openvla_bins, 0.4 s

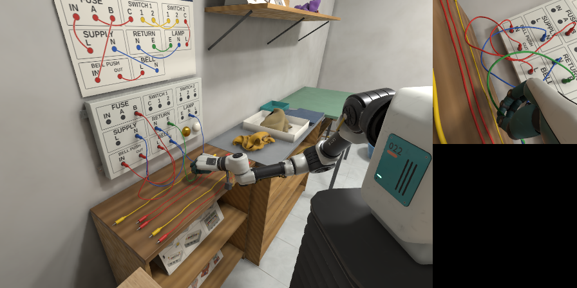R -91 127 984, -47 40 79, -87 -38 -32, 0, tips 16 42 123, 22 50 120, 5 47 115, -10 40 66, -21 39 60. Base. Camera 1404, 0 -88 -47

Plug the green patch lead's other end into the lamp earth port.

128 128 128 128 128 128 0 128 128 128 127 127 127 128 128 128 128 128 128 128 128 128 128 128 128
